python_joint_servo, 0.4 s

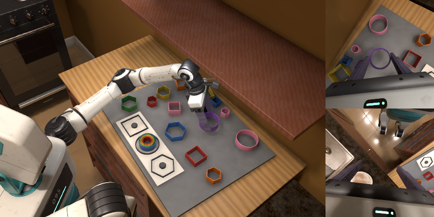R joints 159 9 -139 59 -21 109 -149, 418 -139 1173, 0 0 -100, 0 100 0, 128. L joints 103 59 -72 74 -97 99 11, 572 442 992, 38 -1 -93, -5 -100 0, 78. Torso joints 212. Base. Camera 553 -322 1911, -14 64 -75, 98 21 0
right.servo_j([2.775, 0.152, -2.420, 1.036, -0.370, 1.896, -2.604])
right.gripper.move(0.128)
left.servo_j([1.796, 1.032, -1.249, 1.295, -1.687, 1.721, 0.197])
left.gripper.move(0.078)
torso.move(0.212)
base.move(0.000, 0.000, 0.000)

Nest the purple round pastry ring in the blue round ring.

left.servo_j([1.782, 1.206, -1.192, 1.700, -1.587, 1.788, 0.437])
left.gripper.move(0.075)
